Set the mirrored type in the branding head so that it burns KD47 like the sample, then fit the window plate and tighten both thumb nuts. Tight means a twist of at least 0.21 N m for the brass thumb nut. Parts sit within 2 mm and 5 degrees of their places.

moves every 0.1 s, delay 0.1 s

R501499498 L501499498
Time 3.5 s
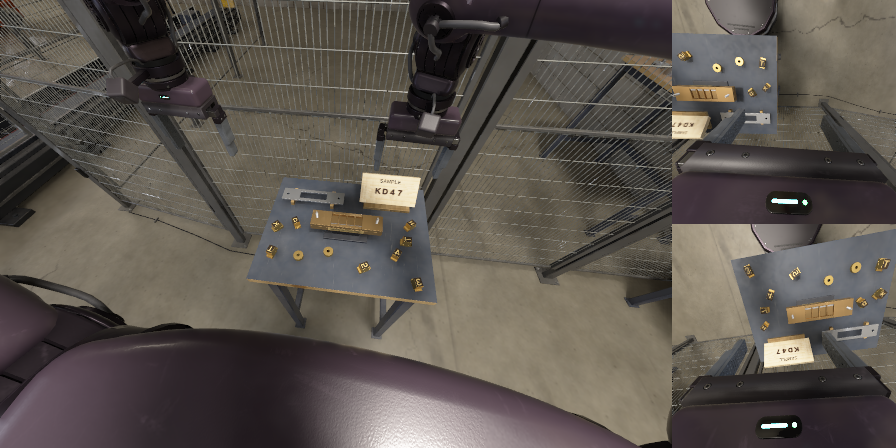C555 R539581340500600500402500519110e585507281 L435574348500600500402500519110e405499278

B501504503
B504514512
B509527523
B512538533
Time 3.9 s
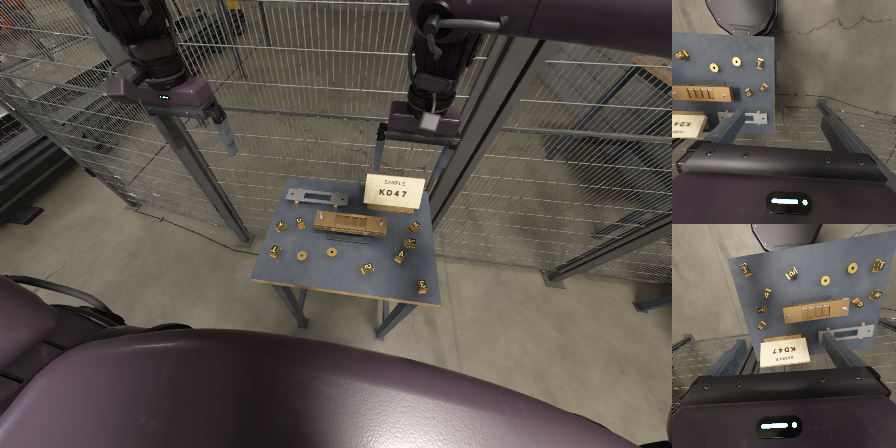C555 R538581340499600500402499519110e584507280 L435573348499600500402499519110e404499280

B513545539
B514548541
R499499497 B513545538
B511538532
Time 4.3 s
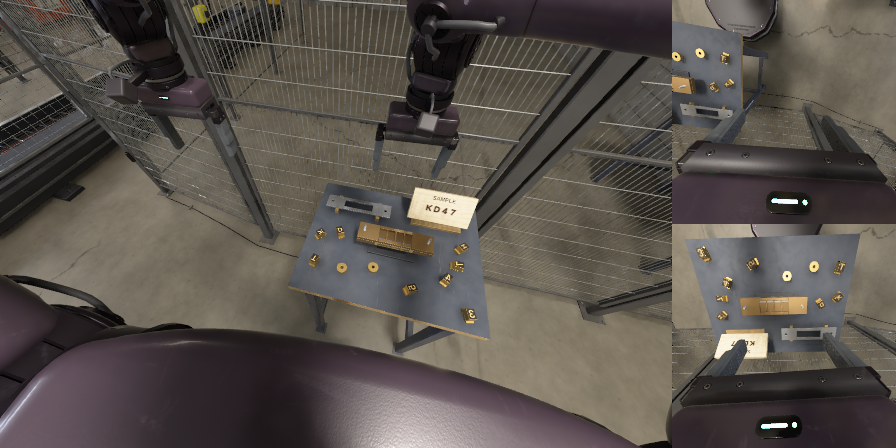C555 R539581339501600499402501519110e589507277 L435575347500600499402501519110e409499278

B508527524
B504514512
hold
hold
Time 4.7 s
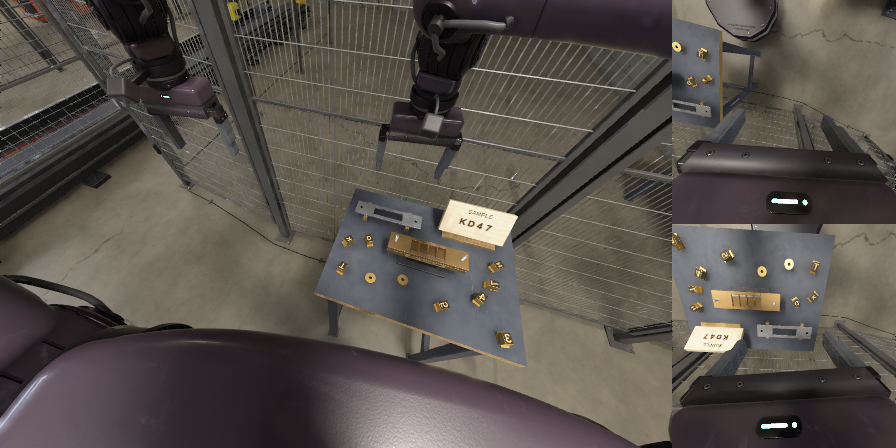C555 R541581339501600500402501519110e588507280 L437574347501600500402501519110e407498278

hold
hold
hold
hold
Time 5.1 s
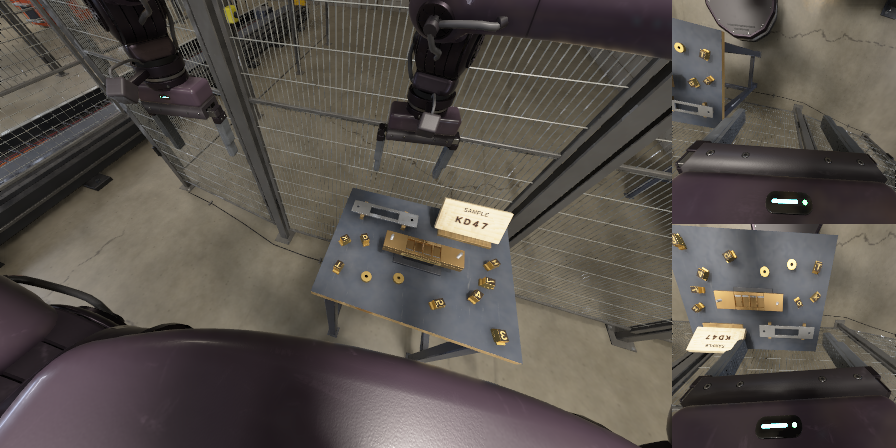C555 R539581340500600500402500519110e584507281 L435574348500600500402500519110e404498279

hold
hold
R502502498500500500460
R498513498500498500460e495500502 L501499498
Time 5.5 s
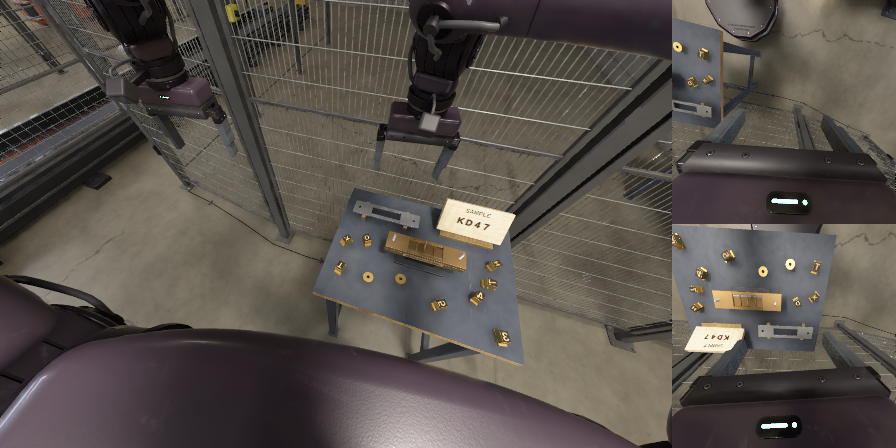C555 R539581340500600500402500519110e585507281 L435574348500600500402500519110e405498278

R493526498500495500460e497507506
R486537498500490500500
R480546499500485501460
R474552498501480501460
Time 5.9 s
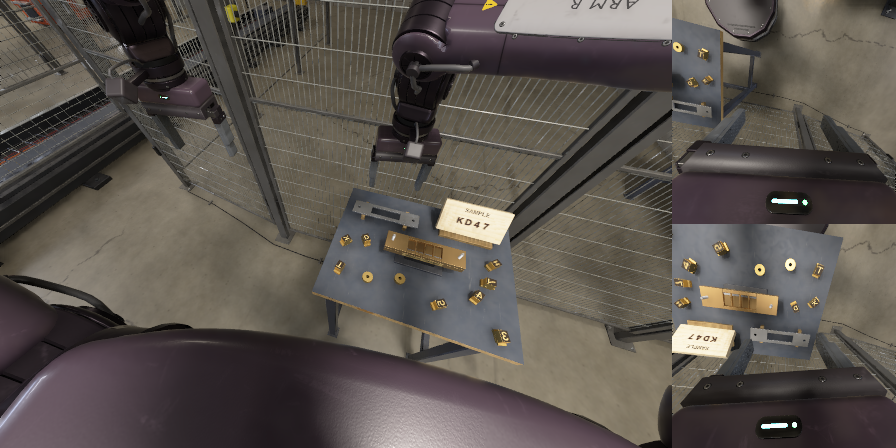C555 R534595340500600499400500508083e584511284 L435574348500600500402500519110e404499279

R469555498501476500464
R466556497501475500500e471525520
R466556497501475501500e468526518
R472554498501478501500e470527515
